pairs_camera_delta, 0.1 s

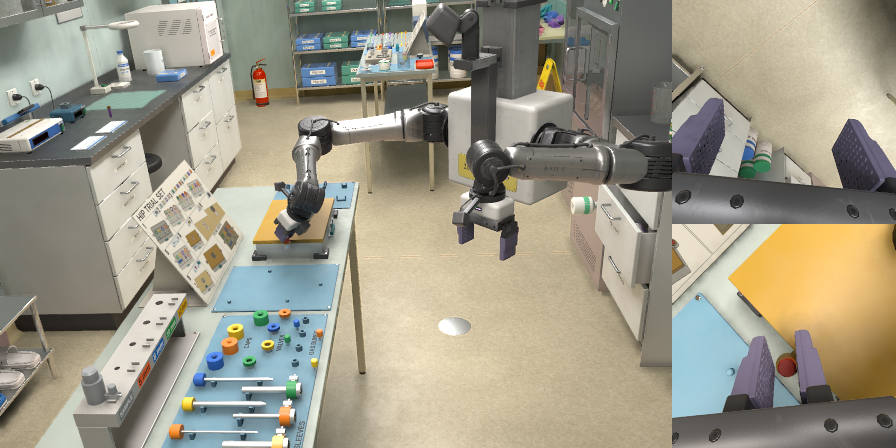R -148 25 1847, -42 56 72, 65 -36 67, 22. L 303 40 1299, 8 91 42, -62 -28 73, 94. Base. Camera 864, -8 -91 -42

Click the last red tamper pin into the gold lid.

R: position x=-2 y=-20 z=-4 rotation rx=-0.3 ry=-1.1 rz=-0.7 | base forward=+0 left=+0 turn_left=+0.0
